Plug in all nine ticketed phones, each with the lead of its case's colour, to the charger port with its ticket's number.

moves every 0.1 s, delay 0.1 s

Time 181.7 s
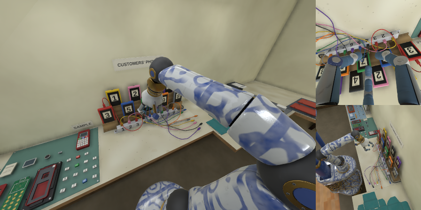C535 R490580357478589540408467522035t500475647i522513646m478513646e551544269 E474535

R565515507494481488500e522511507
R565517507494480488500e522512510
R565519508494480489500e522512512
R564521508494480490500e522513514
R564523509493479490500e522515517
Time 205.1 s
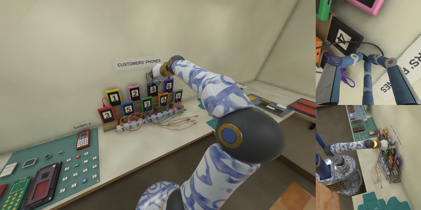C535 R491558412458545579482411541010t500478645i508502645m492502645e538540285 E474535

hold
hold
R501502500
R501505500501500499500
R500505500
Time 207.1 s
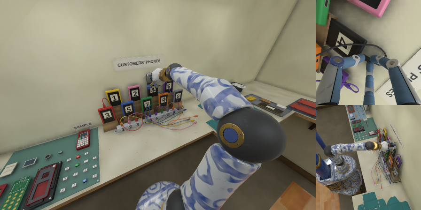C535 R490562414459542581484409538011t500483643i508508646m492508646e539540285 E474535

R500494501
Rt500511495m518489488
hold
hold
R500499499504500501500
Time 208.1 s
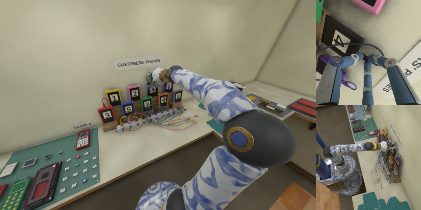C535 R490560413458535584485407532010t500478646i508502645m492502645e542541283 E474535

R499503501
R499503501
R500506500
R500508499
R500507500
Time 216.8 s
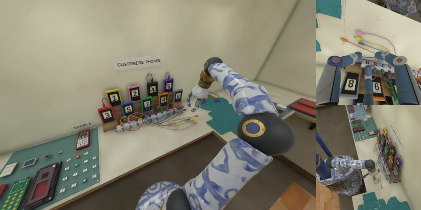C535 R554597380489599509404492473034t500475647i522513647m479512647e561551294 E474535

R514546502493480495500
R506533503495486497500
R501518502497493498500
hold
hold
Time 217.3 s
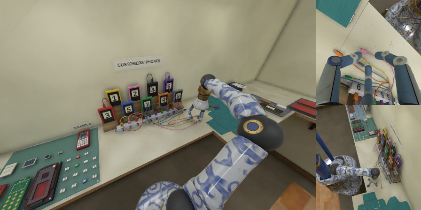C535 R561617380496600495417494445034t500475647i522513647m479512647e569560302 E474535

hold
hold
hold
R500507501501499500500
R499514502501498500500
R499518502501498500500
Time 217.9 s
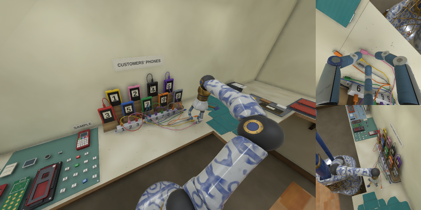C535 R561619380496600496417494444034t500475647i522513647m479512647e569560302 E474535

R499517501501498500500
R500514500
R500509501
R500504500
hold
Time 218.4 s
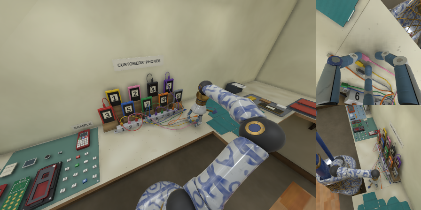C535 R561626381496600497419495442034t500475646i522513647m479512647e571562302 E474535

hold
R500502500
Ri498498500m503498500
Ri496497500m505497500
Ri496497500
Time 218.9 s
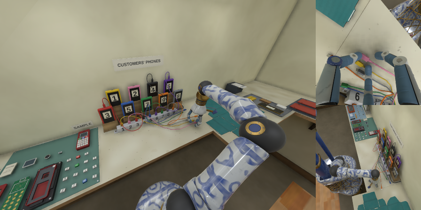C535 R561626381497600497419495442033t500475646i521512647m480512647e571562302 E474535

Rt500499500i496497500m505497500
Ri495498500m505497500
Ri495498500m505497500
Ri495498500m505497500
Rt500499501i495497500m505497500
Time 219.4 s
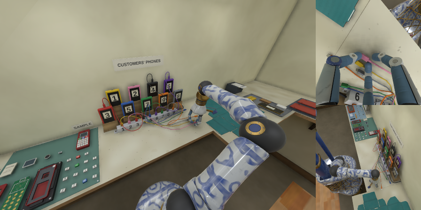C535 R561626381496600497419495442022t500475646i515509647m487507647e571562302 E474535

Ri495497500m505497500
Ri495497500m506497500
Ri495497500m501499499
Ri499499499m503498498
Rt500506498i492495495m511494494
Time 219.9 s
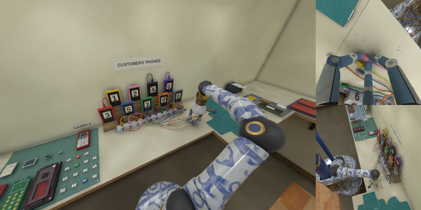C535 R561626381496600497419495442016t500474646i509506648m490506648e571562302 E474535

hold
hold
Rt500506498i492495495
R500501500t500507498i490495495m511494494
Rt500508498i489494494m512493493
R500500500i488494493m513492492
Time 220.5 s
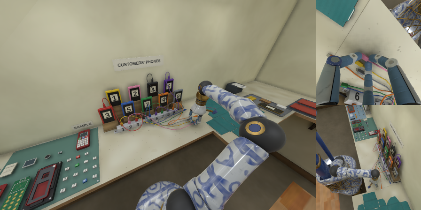C535 R561626381496600497419495442014t500475646i509505647m492505647e571562302 E474535

R501499500t500508497i487493492m514492491
R501497500t500508498i486493492m516492491
R500494500t500509497i485493491m517492490
R499490499t500510496i484493490m517492489
R500488499t500511495i483492490m519491488
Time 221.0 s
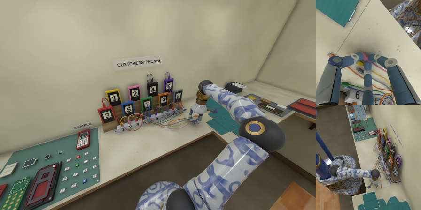C535 R561624381496600497419495442010t500478646i509503646m492503647e571561302 E474535

R500488500
R500492500
hold
hold
hold
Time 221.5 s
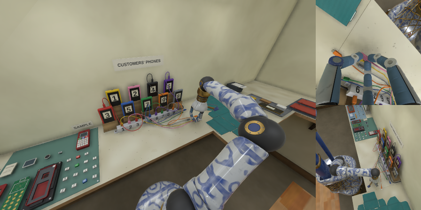C535 R561620381496600497418495442010t500477646i509502646m492502647e570560302 E474535

R498486498505505502500e495491487
R496471496510510505500e493484473
R488460494515515509500
R481457495518518512500t500512495i482492489
R473457495519520514500t500514494i480491487m521490486
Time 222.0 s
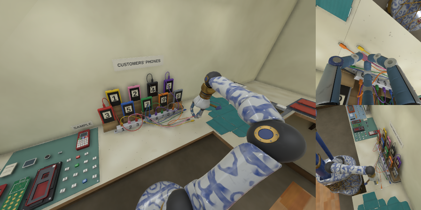C535 R557608380488598514411496455010t500477646i509502646m492502647e567555292 E474535

R468459496519519516500
R464462498518519518500
R461464499517518520500
R458466500516517521500
R455466501515517522500
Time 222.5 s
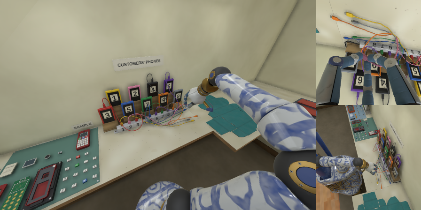C535 R539587380473582551404478484010t500477646i508502646m492502647e561549270 E474535

R452467502514516524500
R448468503513515525500
R446469505512514526500
R442470506509514527500
R439471508504513526500
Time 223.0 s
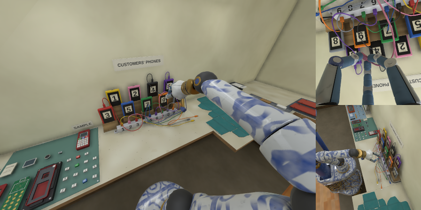C535 R512570382463553576418442501010t500477646i508502646m492502647e555547257 E474535

R435472510499512525500
R434474514494512525500
R433478517491512525500
R435486522489511524500
R440494525489511524500
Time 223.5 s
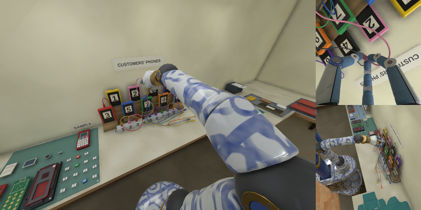C535 R479557390461543582453415523010t500477646i508502646m492502647e534539262 E474535

R454502525492509520500
R472507520495507514500
R488505511498503508500
R497502504499501503500t500512495i483493490m519492489
R500500500t500510496i485495492m516493491
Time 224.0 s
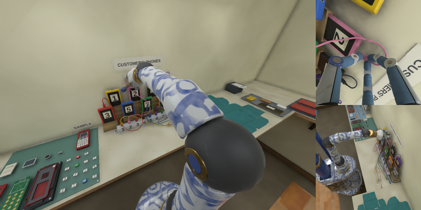C535 R462559400460542581480409538010t500477646i508502646m492502647e520537274 E474535

hold
hold
R501501499501500500500
R502503499
R501504500
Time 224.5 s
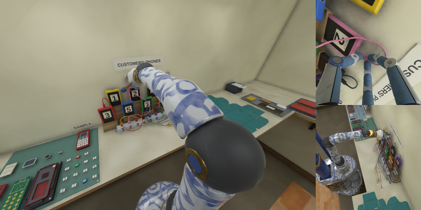C535 R463559399460542582481409537010t500477646i509502646m492502647e520537274 E474535

R500504500
R500503501
R500501501
R500502501
R499503501
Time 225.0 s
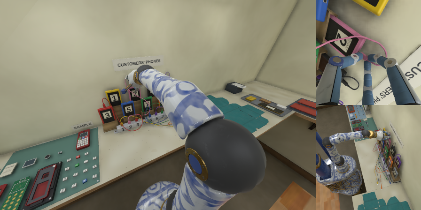C535 R463560400460542582481409537010t500477646i509502646m492502647e520537274 E474535

R500506500
R500508500t500511495i483492490m519491488
R500507500t500512495i481491488m520489487
Rt500513494i479489486m522487485
hold
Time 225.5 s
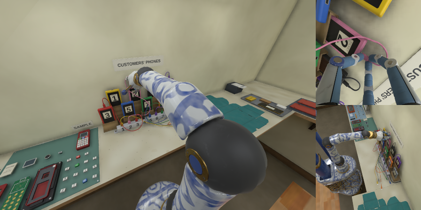C535 R463562400460541582481409536010t500480646i508505647m492505648e520537274 E474535

Ri479488486
R500505500
R500507500
R500509501498500499500
R499508501492500496500
R499507501485500493500
R499505502482500491500
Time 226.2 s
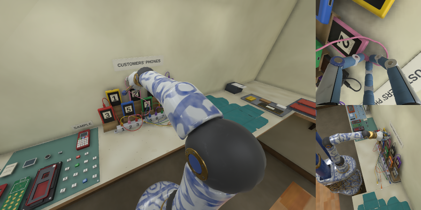C535 R463563400461545581479410539010t500481645i508506647m492506648e520537275 E474535

R499504501481500491500
R499504502481500491500i478488486m523486484
R499505502482500491500t500501500
Ri478489486
R499508501495500497500m524487484
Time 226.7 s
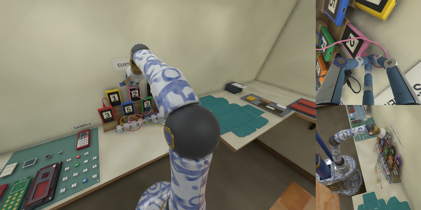C535 R463562400470571564468430563001t500492640i508503647m493504648e512538287 E474535

Ri478489486
hold
R500501501500500500500
hold
Rt500501500m524488484
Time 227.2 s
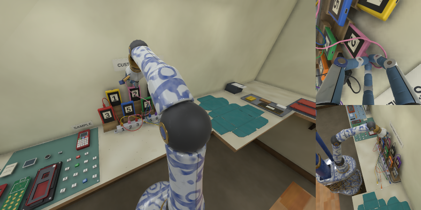C535 R463561400471573562467432565000t500492640i508502647m493503648e511539289 E474535

hold
R500503500i477491486
R500502500i478491486m523490485
R500501500t500496502i489497492m512496491
R500500500t500488504i504506498m496506497
Rt500484506i513512500m486512499
R500499499t500485505i515513501m485513500
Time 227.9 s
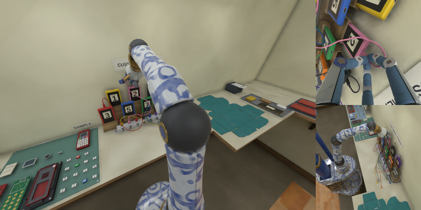C535 R463561400471573562467432565003t500488642i509501646m492501646e511539289 E474535

R501497498t500493502i512509501
R502496497i505504500m494504500
R503493494i501501500m499500500
R507491490500499499500
R517491483502494495500
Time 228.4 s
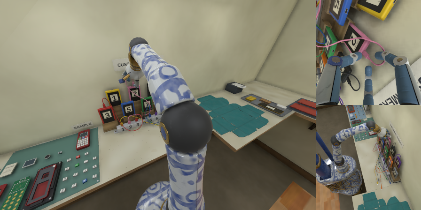C535 R464559398471573562467432565035t500475647i522513646m478513646e511539288 E474535

R530494478504490491500
R548500479506486488500
R560508484506483486500
R566515490506483485500
R565520495506484486500
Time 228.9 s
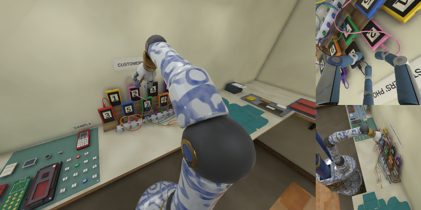C535 R482558389471573562444435551034t500475647i522513646m478512646e520537275 E474535

R564523500504484486500
R564525503501484485500
R563527505497484484500
R561529506494483483500
R560531508492483483500
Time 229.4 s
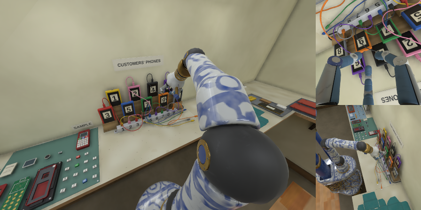C535 R516571388472578556418450528034t500475647i522513646m478512646e524537274 E474535

R559533510490482483500
R558535511488481484500
R555538512487481485500
R553542513485480485500
R548545514485479486500
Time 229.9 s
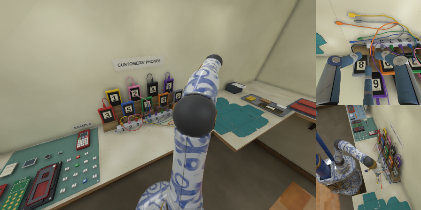C535 R547589392481593532402478504034t500475647i522513646m478512646e519542302 E474535

R542550515483478488500
R534551513484480490500
R520544510488484492500
R508530506493490495500
R502514503497495497500
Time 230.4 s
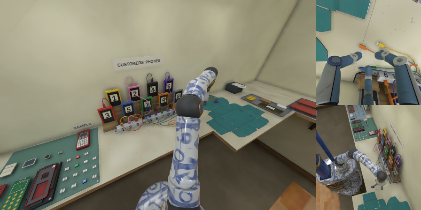C535 R567613397493600500404493472034t500475647i522513646m478512646e526559329 E474535

R500505501499499499500
R499500500
hold
R500501500
R500508501500502500500
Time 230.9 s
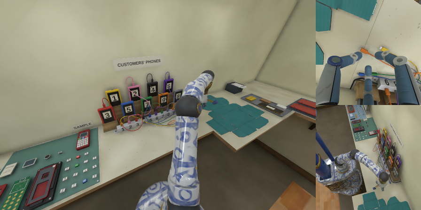C535 R567617398496600497405495469034t500475647i522513646m478512646e526561332 E474535

R501515501500504500500e495503503
R501519502501504500500
R500517501501503500500
R500512501
R500507501500501500500
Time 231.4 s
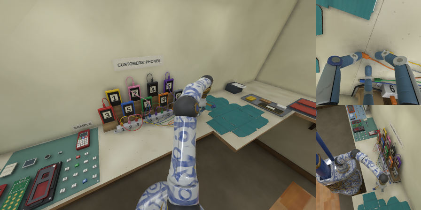C535 R567625399495600498404495474034t500475647i522513646m478512646e525561333 E474535

R500503500
hold
hold
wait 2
Ri496498500m504498500
hold
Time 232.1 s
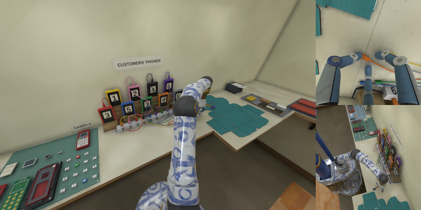C535 R568626399495600498404495474034t500475646i522513646m478512646e524562333 E474535

Ri496498500
Ri496498500m504498500
Ri496498500m504498500
Ri496498500
Ri496497500m504498500
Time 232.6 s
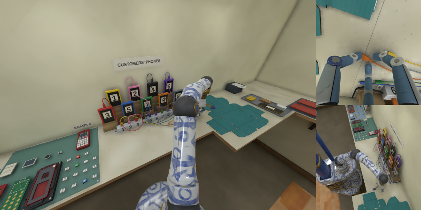C535 R568626399495600498404495474026t500475646i517510647m484509646e524562333 E474535

Ri496497500m504498500
Ri496497500m504498500
Ri496498500m504498500
Ri495498500m504497500
Ri495498500m504497500
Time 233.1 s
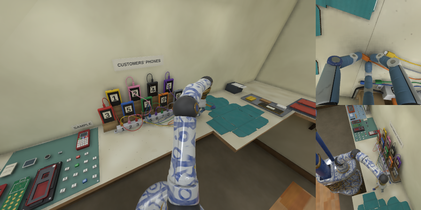C535 R568626399495600498404495474018t500475646i511506647m489507647e524562333 E474535

Rt500501500i498499499m502499499
Rt500508497i491495494m509495494
Rt500513495i485491489m516491489
Rt500516493i482489487m518489487
hold
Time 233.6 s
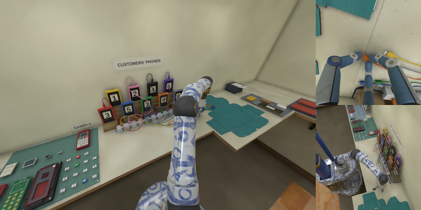C535 R568626399495600498404495474014t500475646i508505646m491506646e524562333 E474535

hold
Rt500515494i484491490m515491490
R500501500
R500499500
R500498500i484491489m516492490
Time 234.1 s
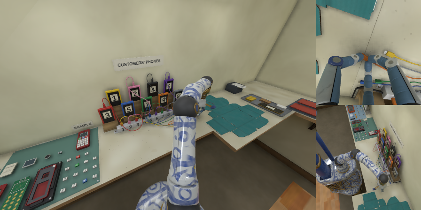C535 R568625399496600498404495474009t500479645i507504645m493504644e524562333 E474535

R500495500
R500491500
R500489500
R500488500
R500490499
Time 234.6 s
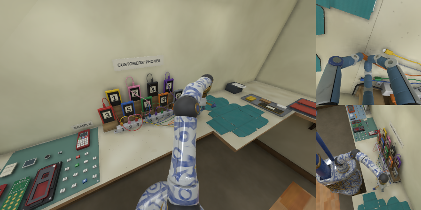C535 R568622399495600498404495474008t500478645i507503645m493503644e525561333 E474535

hold
hold
hold
R499484498503505502500
R496466495507510504500
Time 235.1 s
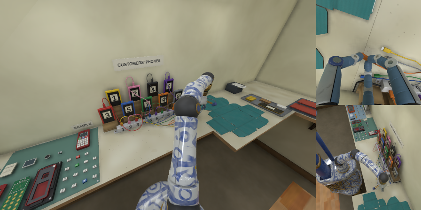C535 R568620399495600498404495474008t500478645i507503645m493503644e525561332 E474535

R489451492512517507500
R481448492514521509500
R473448493515523511500e487472461
R468455495514522513500
R464462497513522515500
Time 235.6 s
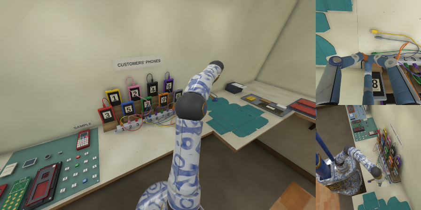C535 R560597396486597521401485502008t500478645i507503645m493503644e522549317 E474535

R463466498513522516500
R461472500512521517500
R460475502512520518500
R459479504512519519500
R458483506512518521500
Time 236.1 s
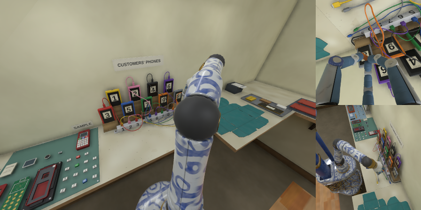C535 R540580397474582550417454532008t500478646i507503645m493503644e519539294 E474535

R458487508511517522500
R459492512510516523500
R459499518510515524500
R462506521510513524500
R471512521508510520500
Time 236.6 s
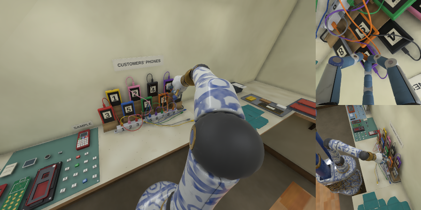C535 R518574404465558574453421540008t500478646i507503645m493503644e523537278 E474535

R482514519506507514500
R493509512503504507500
R498504505
hold
hold
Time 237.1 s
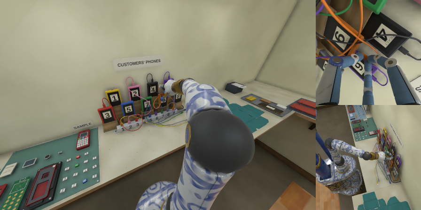C535 R509578411463543582476410536008t500478646i507503645m493503644e522537280 E474535

hold
hold
R500502499
R501504498501500500500
R501504499
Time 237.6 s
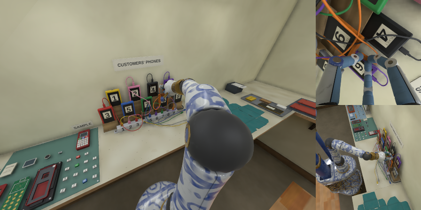C535 R509578411463543582476410536008t500478646i507503645m493503644e522537280 E474535

R500504500
R499503501
R499502501
R500502501
R500503501
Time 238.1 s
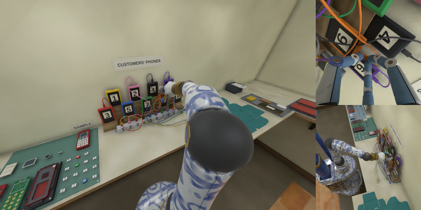C535 R509580411463542583476410535008t500478645i507503645m493503644e521537280 E474535

R500506500
R500508500
R500508500
Rt500511495i484489489m515489489
Rm515488489
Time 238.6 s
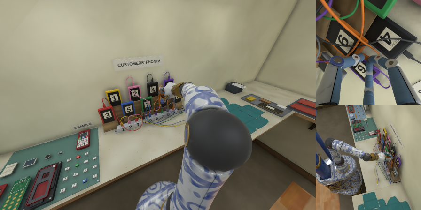C535 R509582411463542583476409535008t500482644i506506645m494507645e521537281 E474535

hold
hold
R501506501i484487488
R500508500498499500500
R500508501492499497500
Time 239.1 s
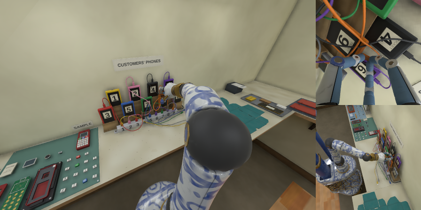C535 R509582411463541583476409535009t500483644i506508646m494508645e521537281 E474535

R499507502485500493500t500509496i483486488m516486488
R499505502482500491500
R500505502481500490500
R501505502480501490500t500501500i482485487m516484488
R502506502483501492500
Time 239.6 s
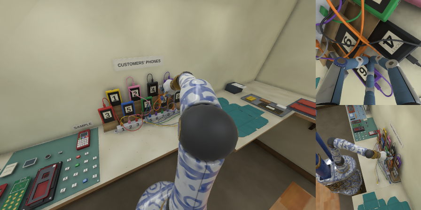C535 R508582411467561572467421552004t500492640i507508646m495510646e518538286 E474535

hold
Rt500501500i481485486m517483487
hold
R500500501500500500500
Ri481484486
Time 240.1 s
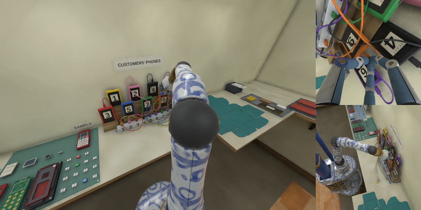C535 R509581411472572564463431562003t500493640i507508647m495510646e515539291 E474535

Rt500501500
Ri481489487m518488487
hold
hold
Rt500502499i480489487m518488487
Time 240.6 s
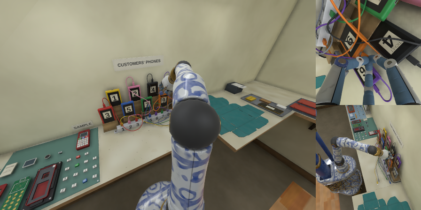C535 R508580411471571564463430561000t500492641i506503646m495505646e515539290 E474535

hold
R502506500
R502507500498500499500m519488487
R502509500497500499500t500503499
R502511501496501498500i480488486
